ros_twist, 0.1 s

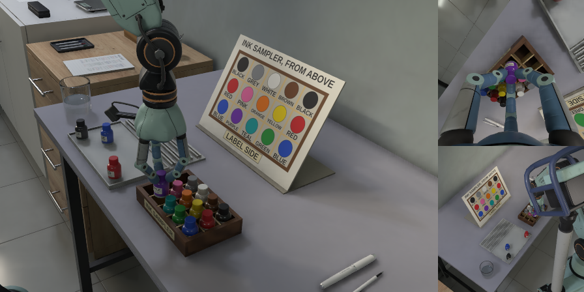R 457 12 844, 0 -1 -100, 72 70 -1, 15, tips 0 -16 146, 13 8 146, -14 8 147. Base. Camera 479 -731 1343, 10 86 -51, 100 -9 4

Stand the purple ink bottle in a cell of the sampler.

twist: {linear: {x: 0.002, y: 0.001, z: -0.093}, angular: {x: 0.00, y: 0.00, z: 0.00}}
gripper: {position: 0.000}
thumb: {thumb_x: 0.000, thumb_y: 0.000, thumb_z: 0.000}
index: {index_x: 0.000, index_y: 0.000, index_z: 0.000}
middle: {middle_x: 0.000, middle_y: 0.000, middle_z: 0.000}
cmd_vel: {linear: {x: 0.000, y: 0.000}, angular: {z: 0.00}}
